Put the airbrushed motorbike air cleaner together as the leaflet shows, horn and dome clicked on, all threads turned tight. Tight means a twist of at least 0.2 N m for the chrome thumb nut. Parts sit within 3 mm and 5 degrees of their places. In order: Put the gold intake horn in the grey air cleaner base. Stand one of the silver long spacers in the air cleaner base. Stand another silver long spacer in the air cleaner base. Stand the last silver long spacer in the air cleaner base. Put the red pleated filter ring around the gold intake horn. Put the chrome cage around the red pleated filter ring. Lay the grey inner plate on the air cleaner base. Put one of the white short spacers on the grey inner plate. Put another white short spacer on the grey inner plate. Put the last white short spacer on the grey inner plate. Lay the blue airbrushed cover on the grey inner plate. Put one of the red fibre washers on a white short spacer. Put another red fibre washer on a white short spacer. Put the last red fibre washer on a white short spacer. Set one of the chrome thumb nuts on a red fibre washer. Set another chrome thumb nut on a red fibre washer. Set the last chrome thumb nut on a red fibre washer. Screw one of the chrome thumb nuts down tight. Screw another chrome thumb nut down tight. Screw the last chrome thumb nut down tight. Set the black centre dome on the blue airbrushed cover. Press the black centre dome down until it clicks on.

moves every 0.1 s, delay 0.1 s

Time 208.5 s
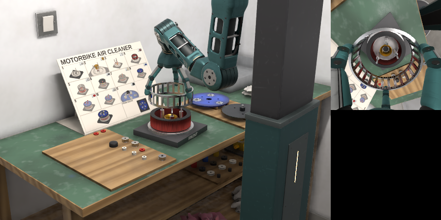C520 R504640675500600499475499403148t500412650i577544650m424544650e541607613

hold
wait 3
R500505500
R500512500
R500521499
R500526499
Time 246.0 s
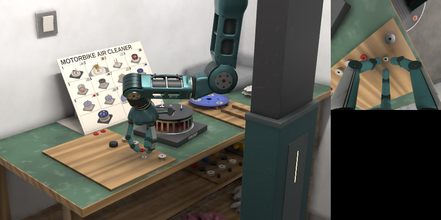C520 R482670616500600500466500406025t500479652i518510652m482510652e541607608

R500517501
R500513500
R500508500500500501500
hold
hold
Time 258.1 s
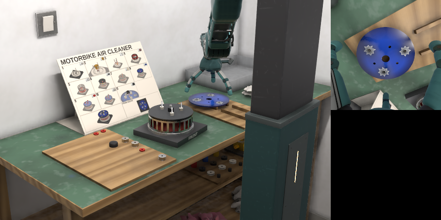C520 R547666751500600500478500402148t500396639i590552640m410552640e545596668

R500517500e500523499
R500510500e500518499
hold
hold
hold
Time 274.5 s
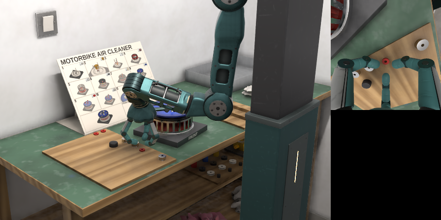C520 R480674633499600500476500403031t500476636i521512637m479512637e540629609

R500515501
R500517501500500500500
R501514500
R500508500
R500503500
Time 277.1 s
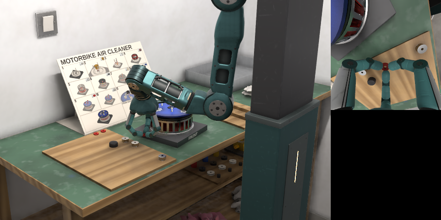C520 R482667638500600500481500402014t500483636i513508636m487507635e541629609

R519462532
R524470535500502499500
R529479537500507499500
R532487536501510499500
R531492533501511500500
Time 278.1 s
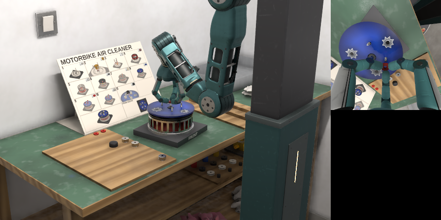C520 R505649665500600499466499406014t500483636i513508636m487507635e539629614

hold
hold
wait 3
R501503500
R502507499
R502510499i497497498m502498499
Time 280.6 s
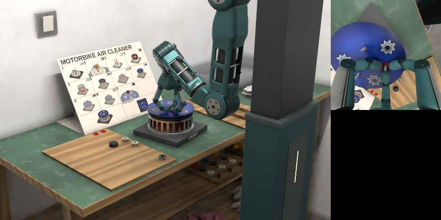C520 R505656665500600500466500406020t500480635i515509636m485509636e543629610

R487478503t500499501
R476478505500499500500m499501501
R466483506
R457491507500499500500
R451498506500499500500
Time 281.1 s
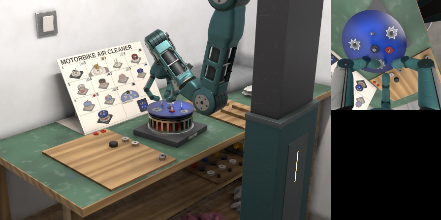C520 R496646667500600500467500406030t500476636i520512636m480512637e533627618

R450504506500498500500
R451510506500498500500
R453517506500498501500
R455522506500498501500
R458527506
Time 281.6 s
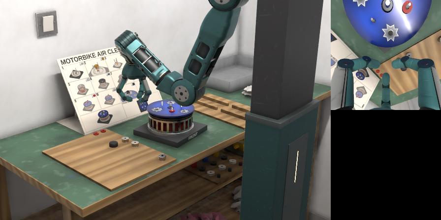C520 R471649670501600500469500405030t500476636i520512636m480512637e517622625

R459531506500498501500
R460533506
R461533506501498501500
R467530505
R473527504500499501500
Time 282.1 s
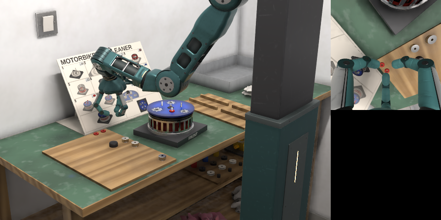C520 R450665673501600500472500404030t500476636i520512636m480512637e504616628

R481519503500499501500
R489512502
R495505501
R499502500
hold
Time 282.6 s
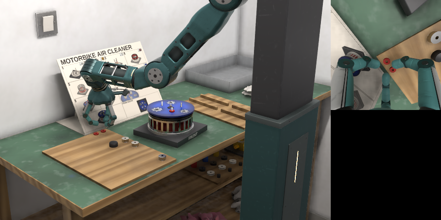C520 R441674674501600500474500404030t500476636i520512636m480512637e496610630

hold
hold
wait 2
R501504500500503500500
R501508499500506500500
R500513499500507500500
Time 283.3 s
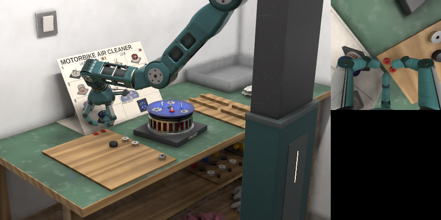C520 R441674674500600500472500404030t500476636i520512636m480512637e496610630

R500516499500507500500
R501515499
R500510499
hold
R500502500
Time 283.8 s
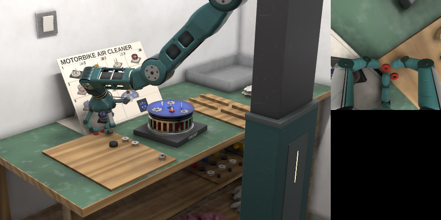C520 R442681674500600500464500407030t500476636i520512636m480512636e494608631

R500502500500500500500
Rm499501500
Rt500503500i498499500m502499500
Rt500505500i496498500m504498500
hold
Rt500504500i496498500m504498500
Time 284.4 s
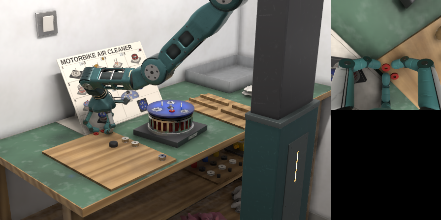C520 R441681674500600500464500407026t500479636i519511636m481511636e494607631

Rt500503501i496498501m504498501
Rt500503501i496498501m504498501
Rt500503501i496498501m504498501
Rt500504500i496498500m504498500
Rt500500499i498499499m502499499
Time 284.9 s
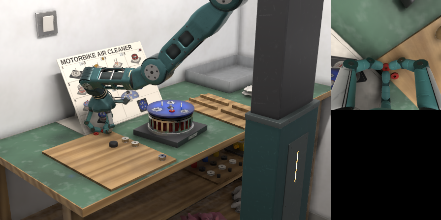C520 R441681674500600500464500407015t500484637i514508637m487508637e494607631

Rt500502497i496497496m504498496
hold
R501501500
R502498500m504498498
R505492500500499500500t500502499i496498498
R508485501500498500500
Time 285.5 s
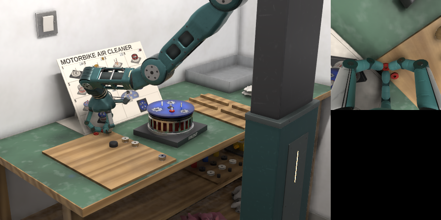C520 R442681674500600500464500407014t500484635i513508636m487507636e494608631

R516476501500496500500
R525469501500494500500
R535464501500492500500
R541462501500490500500
R545463502500489499500
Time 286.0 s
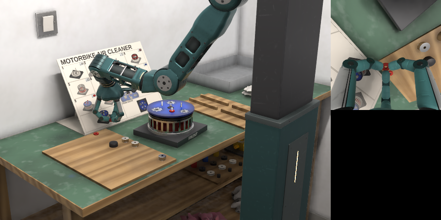C520 R451668674499600500472500404014t500484636i513508636m487507636e506616628

R546465502500489499500
R549469502500489499500
R552475502499489499500
R555483503499489499500
R557489504500489500500
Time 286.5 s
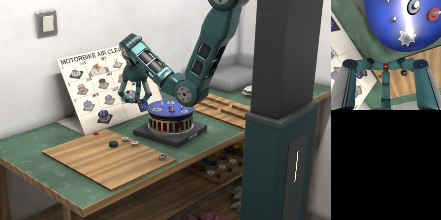C520 R475651675500600500491500400014t500484636i513508636m487507636e522624624

R557494504500489500500
R556498503500489499500
R550502503500490499500
R543503502500492499500
R531503500500494500500
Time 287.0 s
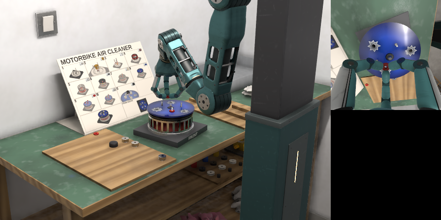C520 R504648677500600500510500400014t500484636i513508636m487507636e539628617

R520502499
R510501499500498499500
hold
hold
hold
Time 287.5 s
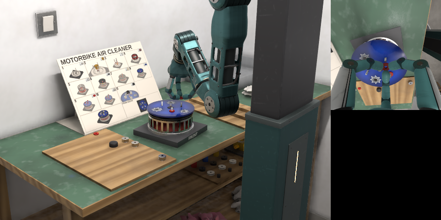C520 R514649677500600500516500401014t500484636i513508636m487507636e543629612

hold
hold
hold
R500502501
R501504502
R502507502
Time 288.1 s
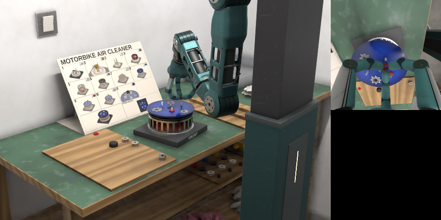C520 R513649677500600500516500401014t500484636i513508636m487507636e543629612

R502508501
R501509500
R500509500
R500511500
R500512500
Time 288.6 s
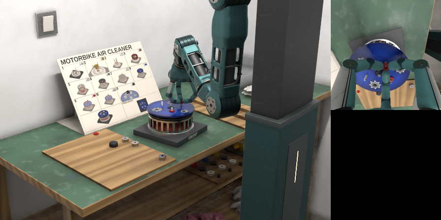C520 R514654677500600500516500401014t500484636i513508636m487507636e544629610

R500510500
R500507500
hold
R500501500
hold
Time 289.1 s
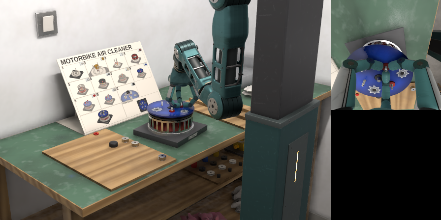C520 R514657677500600500516500401014t500484636i513508636m487507636e545629608

Rt500501499i496497497m504497497
Rt500501500i497497498m503498498
R500500500t500501500i499499500m501499500
R500499500t500500499i501500500m499500500
Rt500499500i502501500m498501500
R500497500t500498500i502501500m498501500
R499493500t500494500i505503500m494503500
R498487500t500494500i506503500m493504500
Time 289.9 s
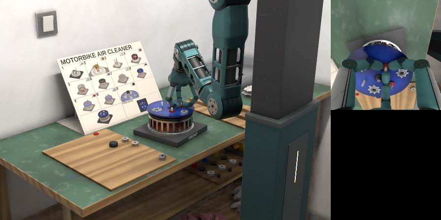C520 R514657677500600500516500401016t500483636i515508636m486508636e545629609

R493482500500501500500
R486477501500502500500t500497501m497502501
R475478500500503500500t500499501i501501501
R465481498500504500500
R456487495500505500500
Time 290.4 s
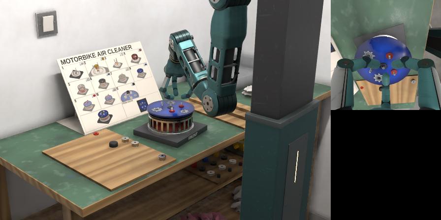C520 R509648677500600500514500401030t500476636i520512636m480512636e541628615

R451493492500505500500
R449500491500505500500
R449505491500506500500
R449511492500506501500
R450517493500506501500
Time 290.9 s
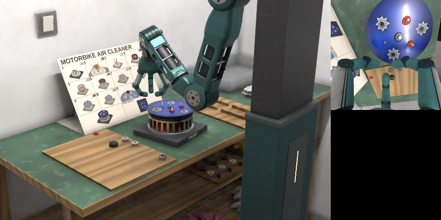C520 R484645674501600500505500400031t500476637i521512637m479512637e527626623

R452522494500506501500
R453525494500506500500
R454527494500505500500
R455529494500505501500
R457530495500505501500
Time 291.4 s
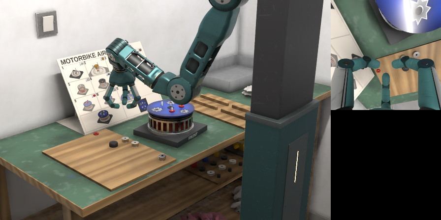C520 R459656670501600500494500400031t500476637i520512637m479512637e513621625

R458530495500506501500
R463527495500505501500
R469524496500504501500
R479518497
R488511499500502501500
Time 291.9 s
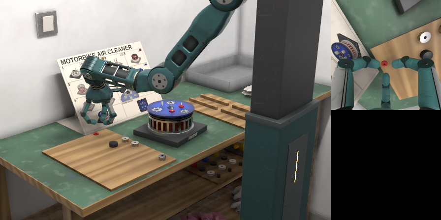C520 R439671668500600500485500401031t500476637i520512637m479512637e498612627

R495505500
hold
hold
hold
hold
hold
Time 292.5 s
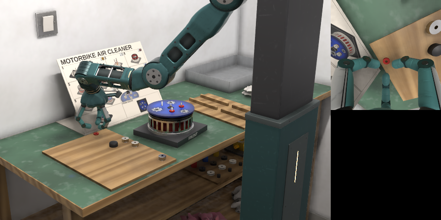C520 R436674668500600500484500401031t500476637i520512637m479512637e495609627

hold
R501505499
R501510499500500499500
R501515499
R499516500
R500514500
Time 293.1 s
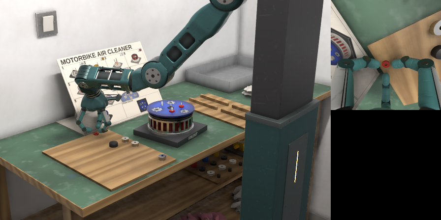C520 R436678667501600500484500401031t500476637i520512637m479512637e494609627

R500508500
R500503500
hold
hold
Rt500505500i496497500m504498500
hold
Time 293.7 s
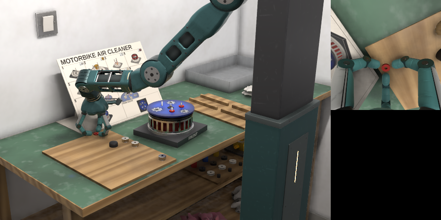C520 R436681667500600500484500401030t500477636i520512637m480512636e493608628

Rt500505500m504498500
Rt500504500i496498500m504498500
Ri496498500m504498500
Rt500503500i496498500m504498500
Rt500503500i496498500m504498500
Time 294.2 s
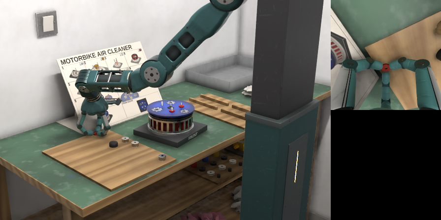C520 R436681667500600500484500401017t500484636i515508636m485509636e493608628

Rt500499500i499500500m501500500
Rt500501499i497498498m503498498
Rt500502498i496498497m504498497
hold
R501500500
R503495500500499500500
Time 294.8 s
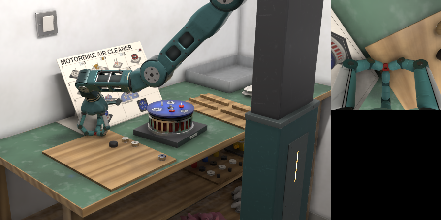C520 R436681667500600500484500401014t500484636i513508636m487508636e493608628

R506489501
R512482503500497500500m503498498
R520475505500494500500
R531469507500492500500
R539466508500490500500
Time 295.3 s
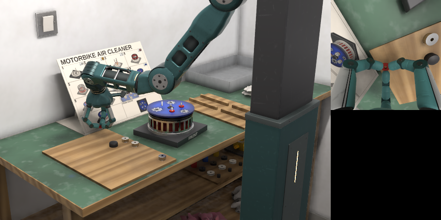C520 R442672669500600500490500401014t500484636i513508636m487508636e500613626

R545466509499488500500
R547467510499487499500
R548469511500487499500
R549473511500488499500
R551479512500488500500
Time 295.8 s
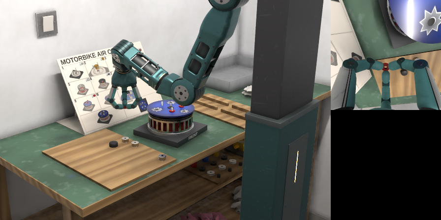C520 R465655674500600500511500401014t500484636i513508636m487508636e518623625

R554484512500488500500
R552490511500488499500
R547494510500490499500
R537497508500492499500
R525499506500494499500
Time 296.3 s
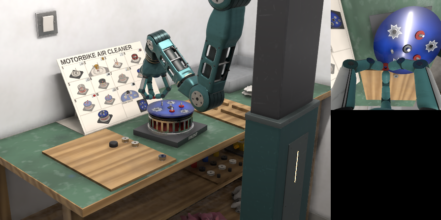C520 R491649679500600500530500405014t500484636i513508636m487508636e533627622

R514499504
hold
R501500500500500500500
hold
hold
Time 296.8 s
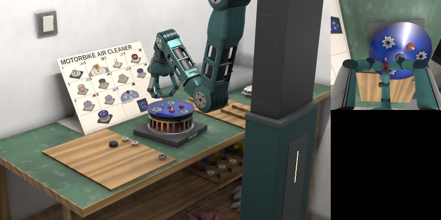C520 R496649680500600500534500406014t500484636i513508636m487508636e536627621

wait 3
R501502501
R501504501
R502506502
R502508502
R501509501
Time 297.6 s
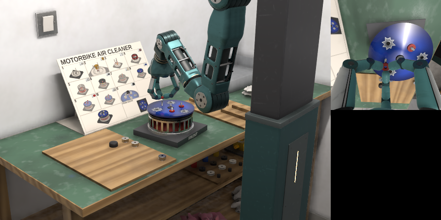C520 R496650681500600500534500406014t500484636i513508636m487508636e536628620

R500510500
R500511499
R500512499i497497498m502498499
R500510500i497497498m502498499
R500507500i497497498m502498499
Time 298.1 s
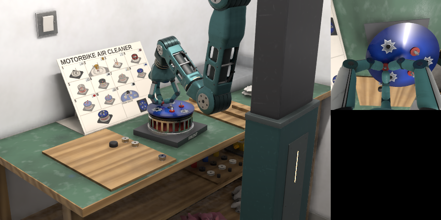C520 R496656681500600500534500406014t500484636i513508636m487508636e538628618

R500504500i497497497m502498498
Ri497497497m502497498
Ri497497498m503497498
Ri498497498m503497498
Rt500501499i498498498m502498498
R500500500t500501500i499499500m501499500
R500499500t500499500i501500500m499500500
R500498500t500498500i501501500m499501500
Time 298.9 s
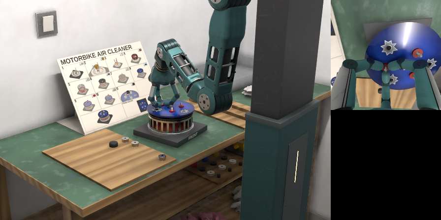C520 R496657681500600500534500406014t500484635i513507636m486508636e539628617

R500497500t500497500i502501500m498501500
R500494500t500494500i506503500m494503500
R500490500t500495501
R500482500i505503501
R500477500
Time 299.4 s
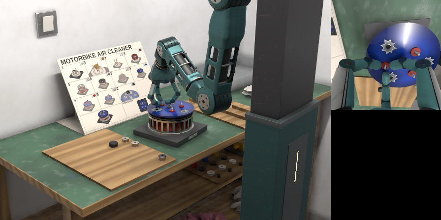C520 R496655681500600500534500406024t500479636i517510636m482510636e538628618

R500480500
R500486500
R500492501
hold
R500500500
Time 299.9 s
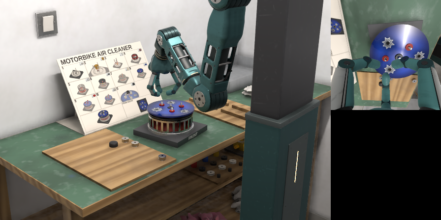C520 R496646681500600500534500406029t500477637i520511637m480511636e535627622

hold
Rt500499500m499500501
Rt500489507i509505507m491505508
Rt500461513i533519514m467519514
Rt500437507i554531509m446531509
Rt500429492i561535496m439535496
Rt500451486i545526487m455526487
